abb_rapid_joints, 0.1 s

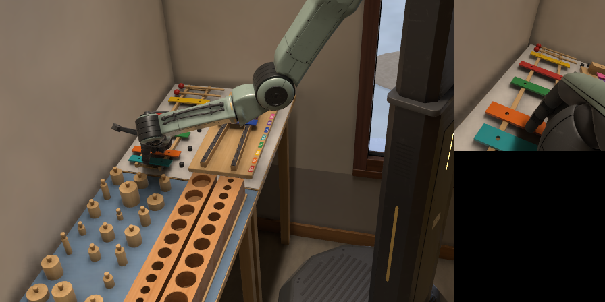R joints -43 26 55 -45 -83 125, 616 274 783, 34 7 -94, 36 -93 6, 20, tips 20 29 148, 20 84 150, 8 53 89, -13 48 79. Torso joints 711. Base. Camera -510 1148 1814, 54 -59 -60, -77 -63 -8
MoveAbsJ [-42.7,25.5,55.2,-45.1,-82.5,124.9], vmax, fine, tool0;
g_MoveTo 20.0;
Set_thumb [19.5,29.1,148.4];
Set_index [19.7,83.8,150.1];
Set_middle [8.3,52.7,89.0];
Set_ring [-13.4,48.3,79.3];
Set_torso [710.8];
Set_base [0.0,0.0,0.0];

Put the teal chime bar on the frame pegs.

MoveAbsJ [-42.6,26.5,50.9,-45.5,-80.1,127.2], vmax, fine, tool0;
g_MoveTo 15.3;
Set_thumb [19.5,31.1,148.4];
Set_index [19.7,81.8,150.1];
Set_middle [8.3,52.7,90.0];
Set_ring [-13.4,48.3,80.3];
Set_base [0.2,0.0,0.0];
